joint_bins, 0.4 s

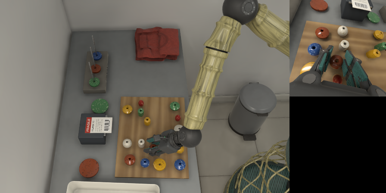R joints 124 6 46 110 -112 -54 116, 758 84 48, 61 -5 -79, -8 -100 1, 38. Torso joints 585. Base. Camera 688 596 1234, 10 -54 -84, -98 -18 -1

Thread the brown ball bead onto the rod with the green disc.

142 141 132 122 150 132 96 73 128 128 128 128
